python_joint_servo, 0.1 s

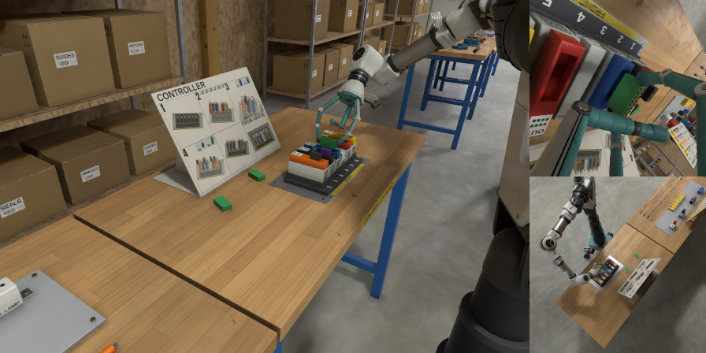R joints 67 102 -108 80 -26 68 55, 331 -534 969, 25 67 -70, 23 66 72, 66, tips 0 53 154, 29 14 199, -29 14 199. Torso joints 456. Base. Camera 288 504 1398, 20 -86 -48, -97 -24 2
arm.servo_j([1.177, 1.774, -1.889, 1.390, -0.456, 1.189, 0.962])
arm.gripper.move(0.066)
arm.move_thumb(0.000, 0.053, 0.154)
arm.move_index(0.029, 0.014, 0.199)
arm.move_middle(-0.029, 0.014, 0.199)
torso.move(0.456)
base.move(0.000, 0.000, 0.000)

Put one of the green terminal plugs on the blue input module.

arm.servo_j([1.174, 1.773, -1.894, 1.394, -0.457, 1.176, 0.956])
arm.gripper.move(0.051)
arm.move_index(0.017, 0.013, 0.196)
arm.move_middle(-0.018, 0.012, 0.196)
